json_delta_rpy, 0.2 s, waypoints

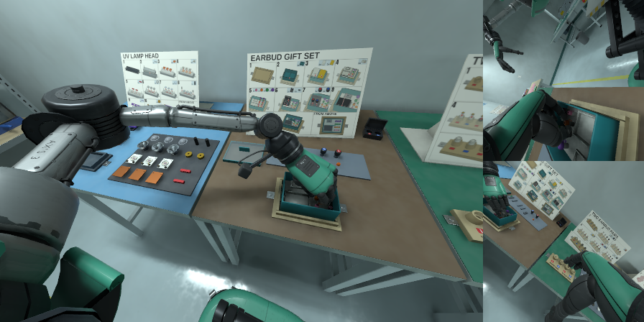R 302 -422 235, 0 0 -100, 98 21 0, 96, tips 15 -12 123, 21 106 124, 4 106 125, -13 107 122, -28 104 102. L 431 -41 52, 21 -32 -92, 54 83 -16, 4, tips 15 -33 124, 16 -60 125, 6 -44 74, -10 -40 66, -21 -39 60. Base. Camera 170 32 425, 62 30 -72, 36 -93 -8

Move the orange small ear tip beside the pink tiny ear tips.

{"right": {"position": {"x": 0.8, "y": 0.4, "z": 0.1}, "rotation": {"roll": 0.0, "pitch": -0.1, "yaw": 0.0}, "thumb": {"thumb_x": -0.1, "thumb_y": 0.1, "thumb_z": 0.0}, "index": {"index_x": 0.0, "index_y": -0.1, "index_z": 0.0}, "middle": {"middle_x": 0.0, "middle_y": -0.1, "middle_z": 0.0}, "ring": {"ring_x": 0.0, "ring_y": -0.1, "ring_z": 0.0}, "little": {"little_x": 0.0, "little_y": -0.1, "little_z": 0.1}}, "left": {"position": {"x": 0.0, "y": 0.1, "z": 0.1}, "rotation": {"roll": 0.0, "pitch": 0.0, "yaw": 0.5}, "grip": 0.00, "thumb": {"thumb_x": 0.0, "thumb_y": -4.0, "thumb_z": 0.0}, "index": {"index_x": 0.0, "index_y": 3.9, "index_z": 0.0}, "middle": {"middle_x": -0.1, "middle_y": -0.1, "middle_z": -0.6}, "ring": {"ring_x": 0.0, "ring_y": 0.0, "ring_z": -0.7}, "little": {"little_x": -0.6, "little_y": -0.1, "little_z": -0.6}}, "base": {"forward": -0.2, "left": -0.3, "turn_left": 0.0}}
